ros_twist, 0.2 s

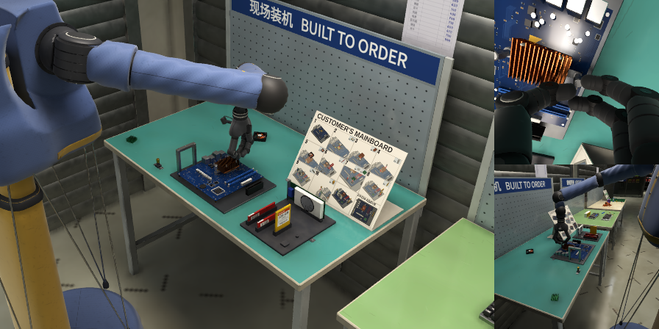R 689 -304 57, 0 1 -100, 98 18 1, 0, tips 0 -12 161, 15 15 163, -15 -1 156. Base. Camera -777 -1670 1309, 62 56 -54, 67 -74 1

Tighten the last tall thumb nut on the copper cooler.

twist: {linear: {x: -0.004, y: -0.001, z: 0.000}, angular: {x: -0.02, y: 0.03, z: -0.72}}
gripper: {position: 0.000}
thumb: {thumb_x: 0.000, thumb_y: 0.000, thumb_z: 0.000}
index: {index_x: 0.000, index_y: -0.003, index_z: -0.006}
middle: {middle_x: 0.000, middle_y: 0.000, middle_z: 0.000}
cmd_vel: {linear: {x: 0.000, y: 0.000}, angular: {z: 0.00}}
